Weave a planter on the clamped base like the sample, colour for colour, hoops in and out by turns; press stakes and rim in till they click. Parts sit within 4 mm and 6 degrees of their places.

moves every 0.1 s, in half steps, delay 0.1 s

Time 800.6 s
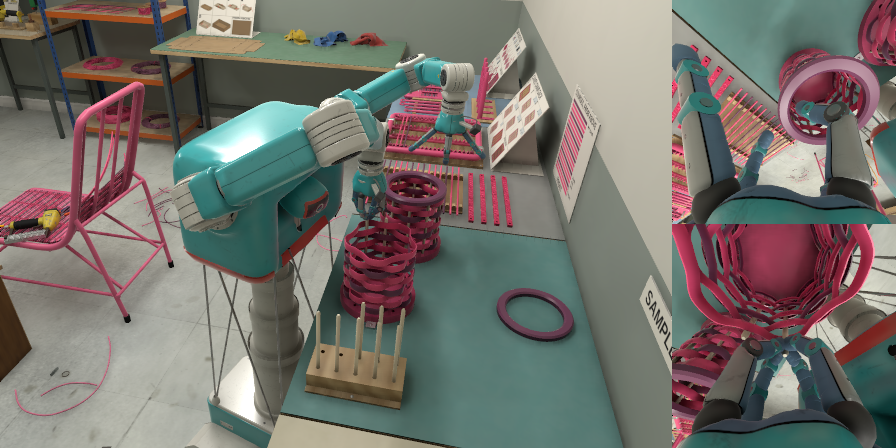C532 R523663523501600505417498556002t500495622i507500622m500509622r493500622e501580457 L576644570500600500479500402039t500526623i595500610m500474623r405500609e561607638

Rt499512493i473507479m499469474r530507475
Ri473507479m499469474r530507475
R498508499i473507479m499469474r530507475
R498500499i473507479m499469474r530507475
R496492499i473507479m499469474r530507475
R496490499i473507480m499469475r530507475
R494492500499500497500i473507479m499469474r530507475
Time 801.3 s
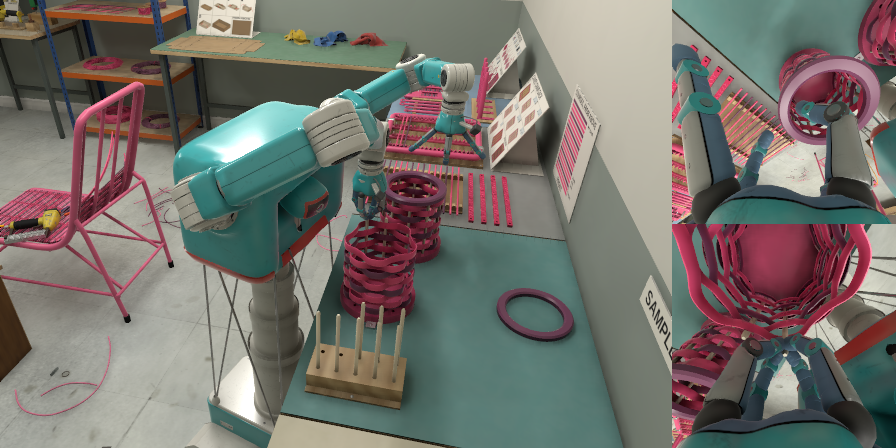C532 R523662522501600504417498556002t500494622i507500622m500509622r492500622e501580457 L577644570500600500479500402039t500526623i595500610m500474623r405500609e561607638

R494496500i473507479m499469474r530507475
R498498499500500500500i473507479m499469474r530507475
Ri473507479m499469474r530507475
Ri473507479m499469474r530507475
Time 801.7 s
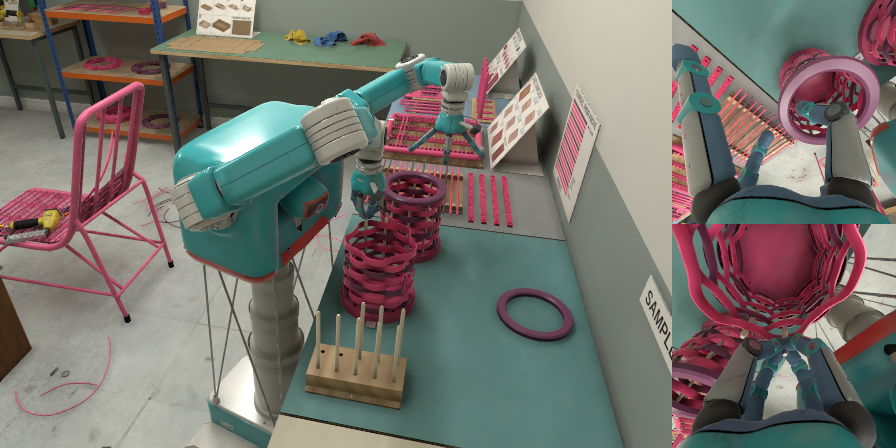C532 R522662522501600504417499556002t500494622i507500622m500509622r492500622e500579457 L577644570500600500479500402039t500526623i595500610m500474623r405500609e561607638

Ri473507479m499469474r530507475
Ri473507479m499469474r530507475
R497496501i473507479m499469474r530507475
R497494501498500499500i473507479m499469474r530507475
R497492501i473507479m499469474r530507475
Ri473507479m499469474r530507475
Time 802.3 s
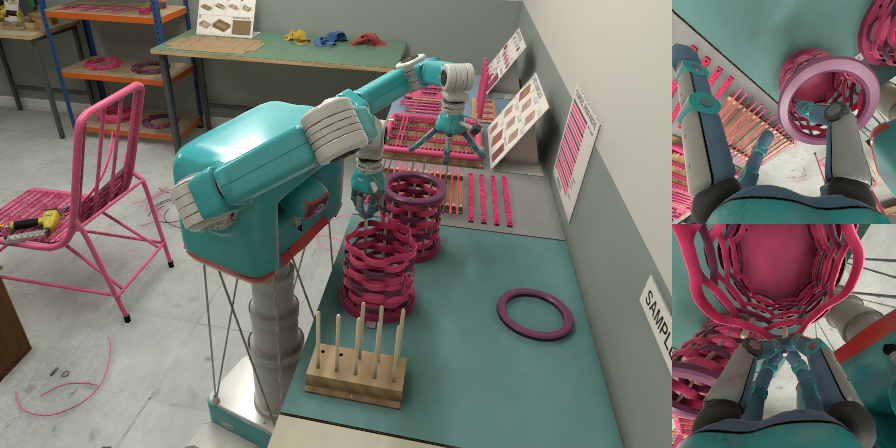C532 R522661522502600503417500556002t500494622i507500622m500509622r492500622e500579457 L577644570500600500479500402039t500526623i595500610m500474623r405500609e561607638

R500496500499500502500i473508479m499469474r530507475
Rt499513492i473508479m499469474r530507475
Rt499513492i473508479m499469474r530507475
Rt499513492i473508479m499469474r530507475
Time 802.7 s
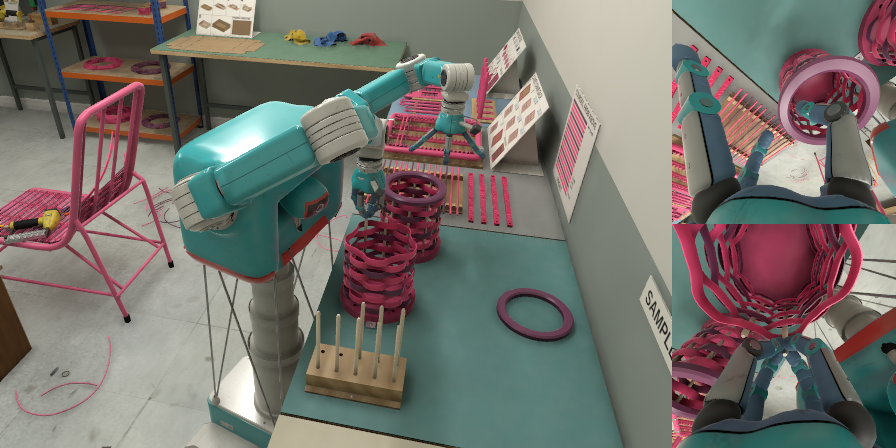C532 R522661522501600503417499556002t500494622i507500622m500509622r492500622e500579458 L577644570500600500479500402039t500526623i595500610m500474623r405500609e561607638

Rt499513492i473508479m499469474r530507475
Rt499513492i473508479m499469474r530507475
Rt499513492i473508479m499469474r530507475
Rt499513492i473508479m499469474r530507475
R497500501t499513492i473508479m499469474r530507475
Rt499513492i473508479m499469474r530507475
Rt499513492i473508479m499469474r530507475
Rt499513492i474508479m499469474r530507475
Rt499513492i474508480m499469475r530507475
Rt499513492i474508480m499469475r530507475
R499498502499500497500t499513492i474508480m498469475r530507475
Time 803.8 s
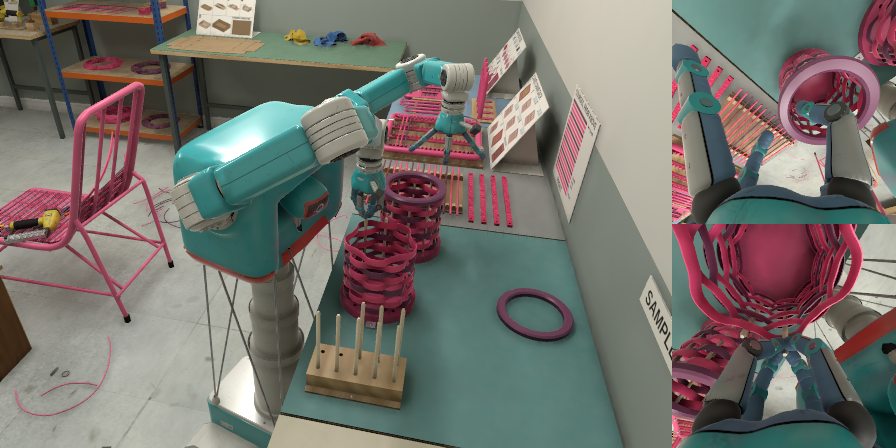C532 R522661522501600503417499556002t500494622i507500622m500509622r492500622e500579458 L577644570500600500479500402039t500526623i595500610m500474623r405500609e561607638

R499502502t499513492i474508480m498469475r530507475
R497506501t499513492i474508480m498469475r530507475
R498508499t499513492i474508480m498469475r530507475
R500512500t499513492i474508480m498469475r530507475
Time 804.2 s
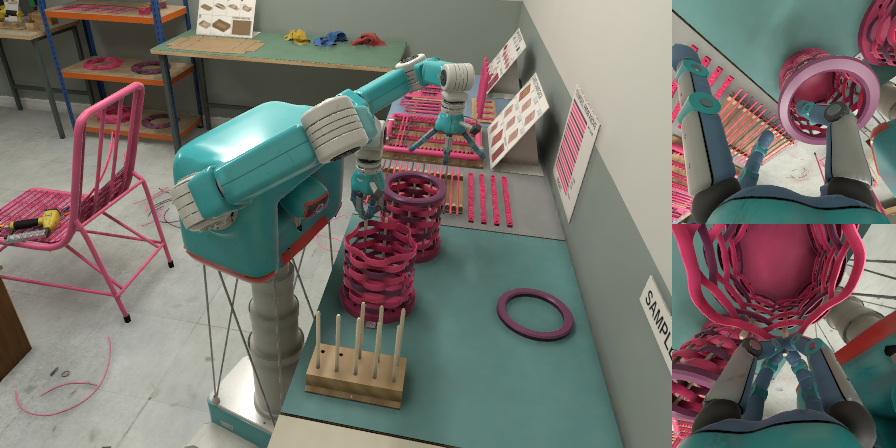C532 R522662522502600502417500556002t500494622i507500622m500509622r492500622e500579458 L577644570500600500479500402039t500526623i595500610m500474623r405500609e561607638

R499512502t499513492i474508480m498469475r530507475
Rt499513492i474508480m498469475r530507475
R498500499t499513492i474508480m498469475r530507475
Rt499513492i474508480m498469475r530507475
